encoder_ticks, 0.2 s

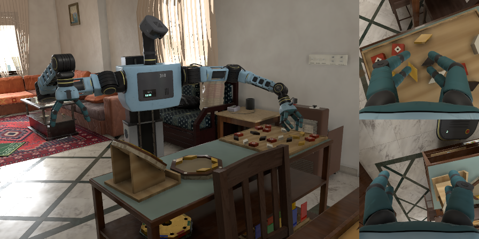R joints 130 98 -104 112 -85 116 106, 337 -463 1061, 0 0 -100, 0 100 0, 112, tips 19 -66 131, 19 66 131, -19 66 131, -19 -66 131. L joints 95 96 -111 78 -62 44 -132, 472 603 895, 59 -12 -80, -19 -98 0, 33, tips 19 25 131, 19 -25 131, -19 -25 131, -19 25 131. Torso joints 673. Base. Camera 1605 -633 1342, -87 44 -24, 46 89 -4
3528,3165,862,3325,1081,3363,3253,112,19,-66,131,19,66,131,-19,66,131,-19,-66,131,3134,3138,784,2937,1340,2547,545,33,19,25,131,19,-25,131,-19,-25,131,-19,25,131,673,0,0,2048

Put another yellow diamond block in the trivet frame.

3527,3165,862,3325,1081,3364,3253,112,19,-66,131,19,66,131,-19,66,131,-19,-66,131,3117,3119,759,2884,1399,2523,495,34,19,25,131,19,-25,131,-19,-24,130,-19,25,131,673,0,0,2048
